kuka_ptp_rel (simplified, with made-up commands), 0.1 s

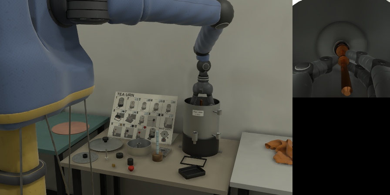R joints 88 32 -116 67 -63 8 30, 917 -333 226, 0 1 -100, -14 99 1, 14, tips 0 -17 176, 15 19 177, -15 20 178. Torso joints 923. Base. Camera -774 -907 779, 85 46 -26, 48 -88 -1

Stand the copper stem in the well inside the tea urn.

PTP_REL {A1 -0.19, A2 -0.31, A3 -0.09, A4 -0.85, A5 -0.22, A6 0.72, A7 -0.48}
GRIP(0.2)
